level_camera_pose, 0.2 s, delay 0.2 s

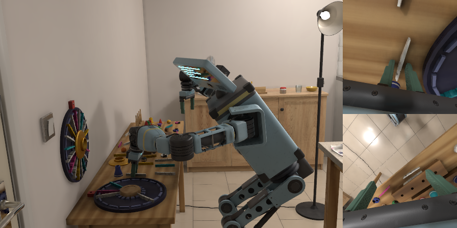R 79 464 2104, 1 100 0, -52 0 -85, 110. L -214 664 1614, -17 98 4, -17 1 -98, 24. Base. Camera 678, -1 23 97, 100 5 0
R520616776501600500448500415110 L446666653483598504483501402024 B500500500

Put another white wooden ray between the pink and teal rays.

L446666653483598504483501402000
